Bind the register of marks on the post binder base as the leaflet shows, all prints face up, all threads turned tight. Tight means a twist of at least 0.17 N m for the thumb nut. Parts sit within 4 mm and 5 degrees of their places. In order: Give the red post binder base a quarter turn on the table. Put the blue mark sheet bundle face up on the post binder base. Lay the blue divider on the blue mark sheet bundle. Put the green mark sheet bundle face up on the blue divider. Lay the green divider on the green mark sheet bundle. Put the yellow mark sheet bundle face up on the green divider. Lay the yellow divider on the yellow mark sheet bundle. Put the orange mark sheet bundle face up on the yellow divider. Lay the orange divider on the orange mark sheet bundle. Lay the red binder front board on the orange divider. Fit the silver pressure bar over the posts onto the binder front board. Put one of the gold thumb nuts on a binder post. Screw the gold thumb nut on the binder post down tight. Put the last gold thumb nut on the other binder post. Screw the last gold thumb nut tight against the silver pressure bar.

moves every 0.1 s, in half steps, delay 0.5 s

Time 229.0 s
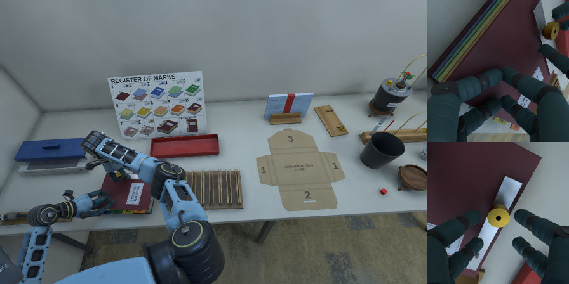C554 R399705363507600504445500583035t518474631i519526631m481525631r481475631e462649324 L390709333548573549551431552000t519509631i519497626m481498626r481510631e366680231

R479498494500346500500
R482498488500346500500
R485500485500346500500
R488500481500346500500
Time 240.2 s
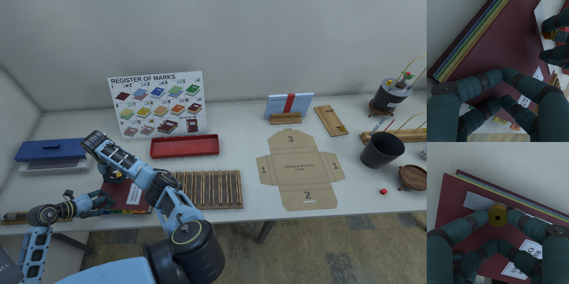C554 R396706357501600492599500514016t519484630i519516631m481505626r481494626e458656317 L390709333548573549551431552000t519509631i519497626m481498626r481510631e366680231

Rt500496500i500505500m500514503r500488503
Rt500500501m500509503r500492503
Rr500495502
Rm500503501
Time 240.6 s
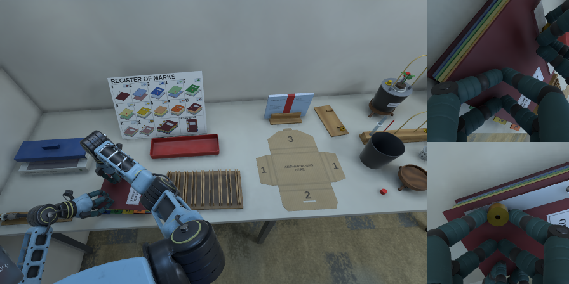C554 R394705357496600492592500461024t519480630i519520631m481509627r481490627e456657315 L390709333548573549551431552000t519510631i519497626m481498626r481510631e366680231

hold
hold
R508500500500454500500r500499500 Lm500494502
R515500499500408500500
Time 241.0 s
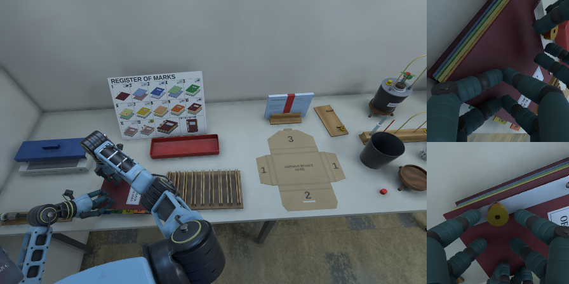C554 R394706357496600492591500459035t519474631i519526631m481523630r481477630e456657315 L390709333548573549551431552000t519510631i519497626m481498626r481510631e366680231

R520500500500370500500e516486522
R522500501500356500500e517484524 Lm500494503
R523500507500352500500
R520500510500350500500
R518500514498350500500
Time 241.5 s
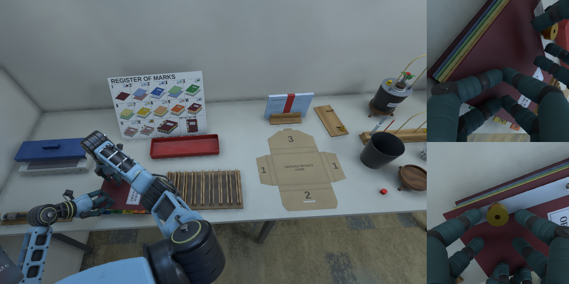C554 R394706357497600492595500470035t519475631i519526631m481525631r481475631e457656316 L390709333548573549551431552000t519509631i519497626m481498626r481510631e366680231

R515500517498350500500
R510500519498350500500
R508498522500350500500
R502498521500350500500
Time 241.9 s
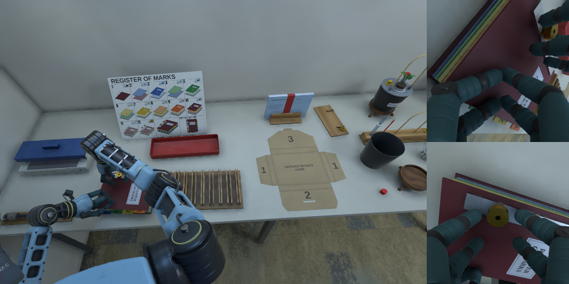C554 R398706357504600493588500547035t519475631i519526631m481525631r481475631e460654320 L390709333547573549551431552000t519509631i519497626m481498626r481510631e366680231

R497498522500350500500e508478518
R494500521498350500500e507478516
R488500518498350500500e505478515
R485500515498350500500
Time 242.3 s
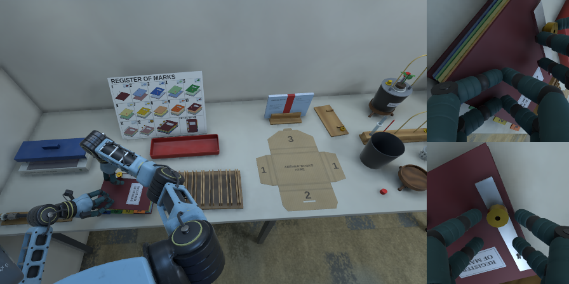C554 R400706360508600498523500597035t519475631i519526631m481525631r481475631e461651322 L390709333548573549551431552000t519509631i519497626m481498626r481510631e366680231

R481500510500350500500
R480500506500350500500
R479500502500350500500 Lm500495503
R478500497500350500500
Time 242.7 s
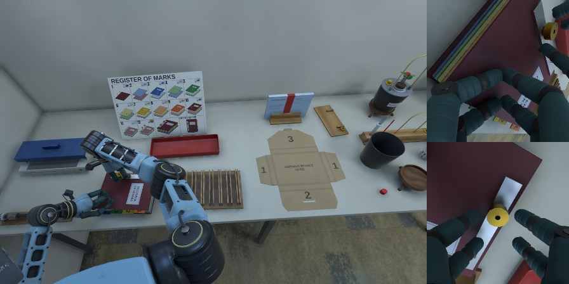C554 R399705364507600505442500582035t519475631i519526631m481525631r481475631e462648325 L390709333548573549551431552000t519509631i519497626m481498626r481510631e366680231

R481500494500350500500
R482500490500350500500
R484498487500350500500
R487500483500350500500
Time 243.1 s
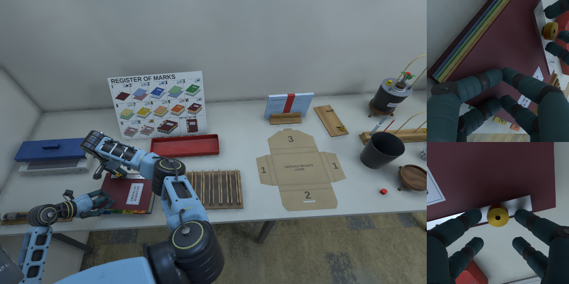C554 R396705365502600508401501511035t519475631i519526631m481525631r481475631e463646326 L390709333548573549551431552000t519509631i519497626m481498626r481510631e366680231

R492500480500350500500e502486509
R497500477500350500500
R501500478498358500500t499506500i500494500m500494500r500506500
R501498484498396500500t499512500i500488500m500488500r500512500
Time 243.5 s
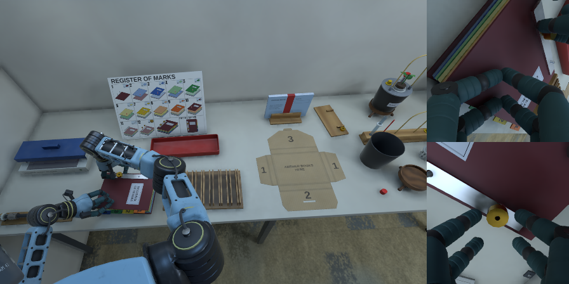C554 R393706364495600507426501433035t519475631i519526631m481525631r481475631e464645327 L390709333548573549551431552000t519509631i519497626m481498626r481510631e366680231

hold
R501500496500476502500t500506500i500495500m500495500r500506500
Rr500502499
Rt500511495i500486494m500488494r500512494
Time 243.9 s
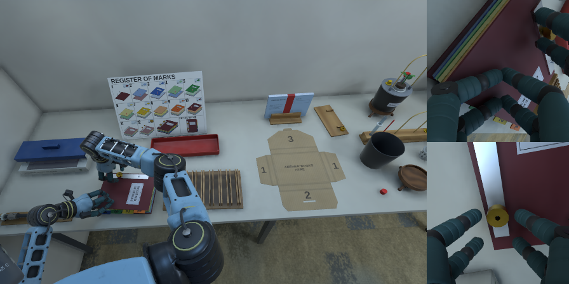C554 R391705361492600501500501400035t519475631i519526631m481525631r481475631e465643328 L390709333548573549551431552000t519509631i519497626m481498626r481510631e366680231

R500500500500508500500t500518491i500475488m500477488r500523488
R499500506500548500500t500519491i500474487m500477488r500523488
R500500512500594500500i500475488m500486493r500514493
R501500516500628500500i500474487m500486492r500514492
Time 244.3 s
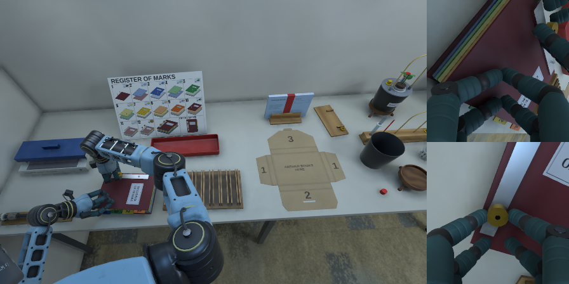C554 R391705359492600498535500406019t518483632i519518632m481515631r481485631e465643329 L390709333548573549551431552000t519509631i519497626m481498626r481510631e366680231

R504500519500644500500
R508498518500650500500
R513500517500652500500e495504497
R516500513500652500500
